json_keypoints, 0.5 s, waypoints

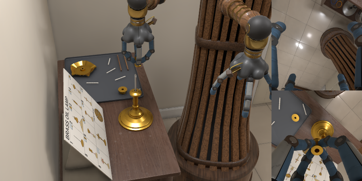R 361 -441 286, 0 0 -100, 97 23 0, 15, tips 0 -18 176, 19 0 176, 0 17 175, -16 -1 176. L 533 -12 289, 0 0 -100, 0 -100 0, 195, tips 0 110 179, 110 0 179, 0 -110 179, -110 0 179. Base. Camera 1589 -261 1134, -76 -12 -63, -15 99 0
{"right": {"points": [361.7, -441.0, 406.1, 344.1, -445.4, 286.1, 378.4, -437.2, 286.0], "thumb": [0.0, -17.9, 175.9], "index": [18.9, -0.1, 175.6], "middle": [0.4, 17.0, 175.4], "ring": [-15.9, -0.8, 175.6]}, "left": {"points": [532.8, -12.4, 409.4, 532.7, -119.8, 289.2, 532.7, 95.6, 289.6], "thumb": [0.0, 109.7, 178.9], "index": [109.8, 0.0, 178.8], "middle": [0.0, -109.8, 178.8], "ring": [-109.8, 0.0, 178.8]}, "base": [0.0, 0.0, 0.000]}

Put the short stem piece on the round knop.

{"right": {"points": [418.0, -444.0, 441.9, 408.0, -446.9, 321.9, 428.3, -442.1, 321.9], "thumb": [0.0, -6.3, 169.0], "index": [1.1, -1.0, 164.8], "middle": [-0.7, 0.2, 165.5], "ring": [1.9, 0.2, 164.7]}, "left": {"points": [533.5, -13.2, 409.2, 533.3, -120.7, 289.1, 533.4, 94.7, 289.4]}}
